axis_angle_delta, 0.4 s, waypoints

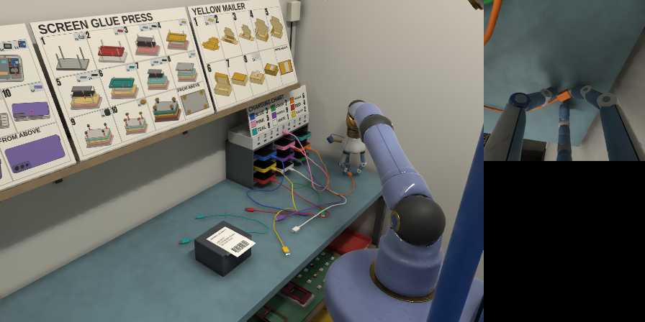R 464 -511 21, 1 -1 -100, -27 -96 0, 25, tips 0 -21 147, 18 11 147, -18 10 147. Base. Camera -130 816 759, 59 -67 -45, -75 -66 0

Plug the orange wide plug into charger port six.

position: 0.0 0.0 -0.8; rotation: -0.39 -0.58 0.72 0.2; gripper: 2.5; thumb: 0.0 0.0 0.0; index: 0.0 0.0 0.1; middle: 0.0 0.0 0.0
base: 0.0 0.0 0.0
